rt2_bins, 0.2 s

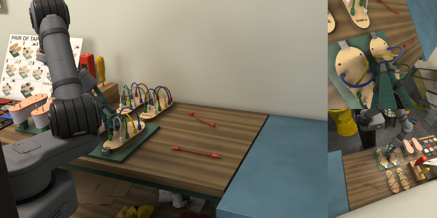R 534 58 61, 22 -57 -79, 29 -74 61, 14. Base. Camera -460 -629 598, 82 42 -39, 43 -90 -6

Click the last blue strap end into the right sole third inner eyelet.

0 128 128 125 129 130 128 255 128 128 128
